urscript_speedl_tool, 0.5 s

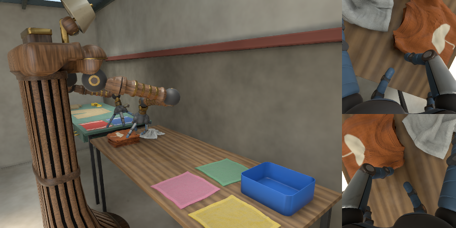R -281 536 1800, -24 92 31, 81 36 -46, 44, tips 0 -32 178, 146 0 157, 0 31 179, -146 0 157. L -455 534 2028, 25 92 -31, 24 -37 -90, 44, tips 0 32 179, 146 0 157, 0 -32 179, -146 0 157. Base. Camera 649, -1 22 98, 100 4 0

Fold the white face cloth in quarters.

speedl(in_tool([0.003, -0.006, -0.079, 0.14, 0.04, -0.04]), a=5) # right
rq_move(198) # right
set_thumb([0.000, 0.000, 0.000]) # right
set_index([0.000, 0.000, 0.000]) # right
set_middle([0.000, 0.000, 0.000]) # right
set_ring([0.000, 0.000, 0.000]) # right
speedl(in_tool([0.002, 0.006, -0.078, -0.15, 0.05, 0.03]), a=5) # left
rq_move(198) # left
set_thumb([0.000, 0.000, 0.000]) # left
set_index([0.000, 0.000, 0.000]) # left
set_middle([0.000, 0.000, 0.000]) # left
set_ring([0.000, 0.000, 0.000]) # left
set_base([0.000, 0.000, 0.000])
